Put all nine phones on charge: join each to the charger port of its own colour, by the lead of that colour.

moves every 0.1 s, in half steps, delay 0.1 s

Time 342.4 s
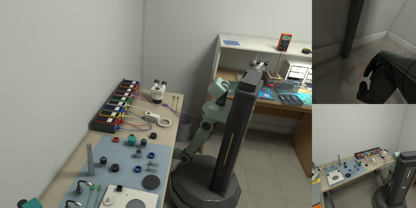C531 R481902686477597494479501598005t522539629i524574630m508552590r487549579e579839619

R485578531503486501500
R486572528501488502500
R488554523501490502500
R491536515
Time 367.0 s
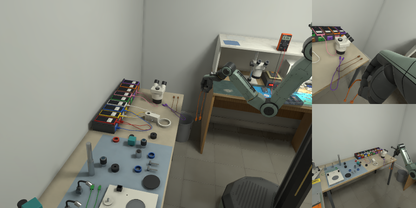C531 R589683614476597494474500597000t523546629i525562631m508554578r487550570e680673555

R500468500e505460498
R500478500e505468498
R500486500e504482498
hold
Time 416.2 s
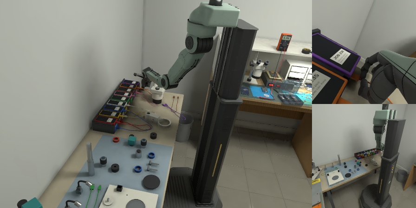C531 R481739710483598504521500598000t522547629i528564632m508552580r487550571e528664603

Rt500491500i496511499m500500507r500497508
Rt500493501m500500506r500499506
Ri499503500
R498500500
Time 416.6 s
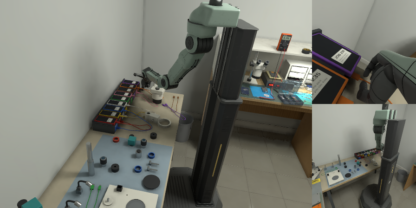C531 R482739710483598504520500598006t522538629i524575631m508552589r487548579e528665602

Rt500501500i500499500
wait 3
R502498500
R506484499
R511468496
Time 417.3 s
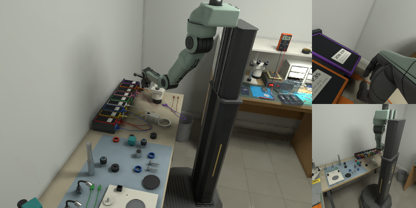C531 R482738710483598504520500598005t522539629i524574631m508552589r487548580e528665602

R524454493
R534442493
R526422495
R511406498
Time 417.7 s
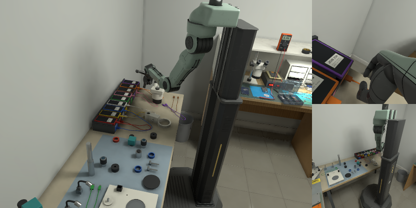C531 R487727709483598504520500598005t522539629i524574631m508552589r487548580e532669598

R500396500
R498394502
R500394498
R508400489500502500500
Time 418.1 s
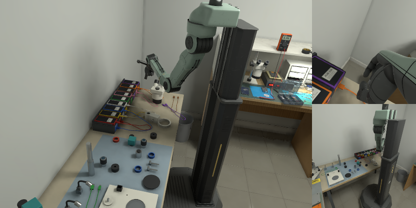C531 R488704708483598504520499598005t522539629i524574631m508552589r487548580e531667600

R526418464500508502500
R543440441501514504500
R556470426501518506500
R564492417501520506500
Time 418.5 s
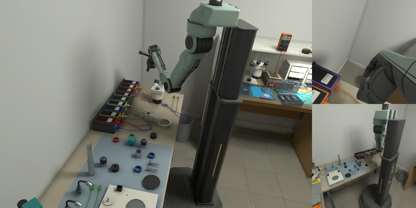C531 R494688699480598507528498596005t522539629i524574631m508552589r487548580e535672593

R565502413503522507500
R564502415503522507500
R564502415501520506500
R564502415501520506500
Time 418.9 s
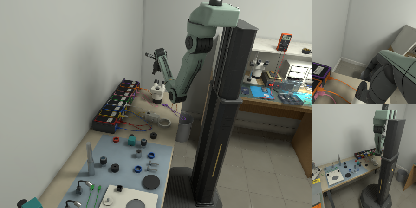C531 R508687681476596513543498590005t522539629i524574631m508552589r487548580e544680575

R564502415501522506500
R562504415501522506500
R562508415501522506500
R562516417503520505500
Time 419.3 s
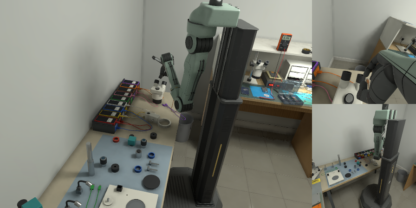C531 R522688662474595519557499582005t522539629i524574631m508552589r487548580e552683555

R552544433501516504500
R536574452499512504500
R517594475500508502500
R506602493
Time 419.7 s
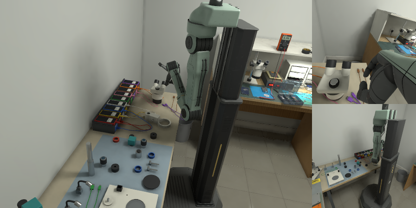C531 R532699649473593523565500576005t522539629i524574631m508552589r487548580e560683536

R500606500
R500604500
R500600498
R500592498
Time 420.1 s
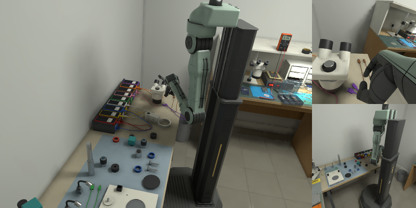C531 R532722649473593523566500575005t522539629i524574631m508552589r487548580e562681530

R500570500
R500544502
R500522500
R500506500
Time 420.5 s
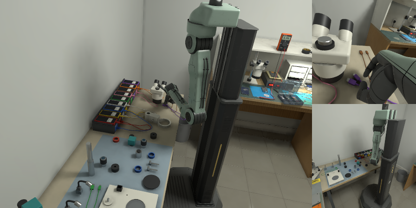C531 R532736649473593523566500575005t522539629i524574631m508552589r487548580e563681530

hold
hold
R487502512500502500500t500498500i500501500
R475506523502504500500
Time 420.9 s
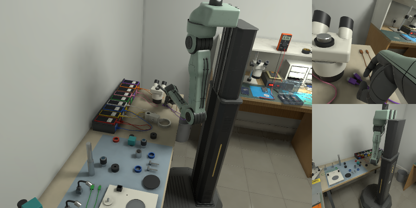C531 R531736649473593524566500575005t522539629i524574631m508552589r487548580e562682531

R470510529502506500500
R468512528502506500500
R472514527
R480520520500502502500
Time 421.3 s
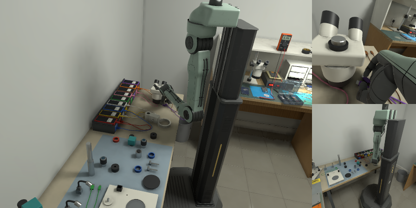C531 R525739656474593526569499572007t522537629i524575631m508552589r487548580e560683539

R487522512
R493520505
R500518498
R507514493
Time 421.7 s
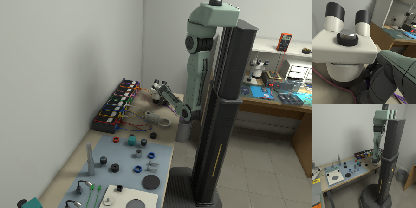C531 R523743657473593526569500572007t522537629i524575631m508552589r487548580e559683542

R512506490
R513500486
R515500485i499501500
R515500487
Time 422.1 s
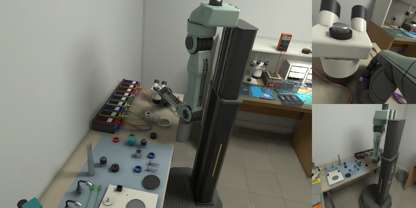C531 R526744655473593526569500572007t523537629i524575630m508552589r487548580e560683538

R515502487
R515502485
R513500486
R513500488
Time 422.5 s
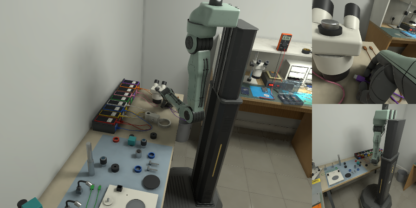C531 R529744652473593526569500572007t523537629i524576630m508552589r487548580e562682535

R507500493
hold
hold
R500502500500504500500
